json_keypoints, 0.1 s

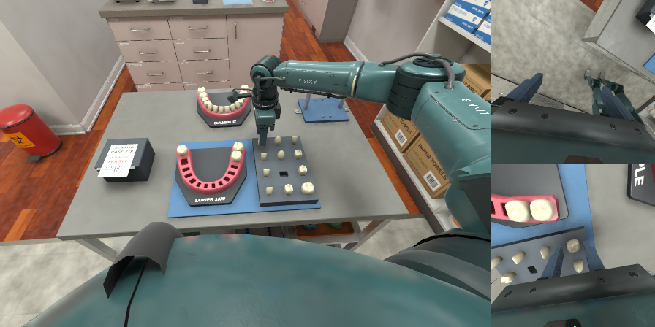R 543 -236 925, -1 1 -100, 96 -27 -1, 39. L 366 443 1153, 0 0 -100, 0 -100 0, 110. Base. Head -20 52. Camera 100 -25 1408, 58 -21 -79, -34 -94 0
{"right": {"points": [543.8, -236.5, 1045.2, 514.1, -227.8, 925.5, 571.2, -243.9, 924.9]}, "left": {"points": [365.6, 443.0, 1273.1, 365.8, 378.0, 1153.1, 365.6, 508.0, 1153.1]}, "base": [0.0, 0.0, 0.000], "head": [-0.344, 0.903]}

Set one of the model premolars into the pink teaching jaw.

{"right": {"points": [543.4, -236.9, 1031.2, 514.0, -227.8, 911.5, 571.2, -243.9, 911.0]}, "left": {"points": [365.5, 442.9, 1273.2, 365.7, 377.9, 1153.1, 365.5, 507.9, 1153.2]}, "base": [0.0, -0.1, 0.000]}
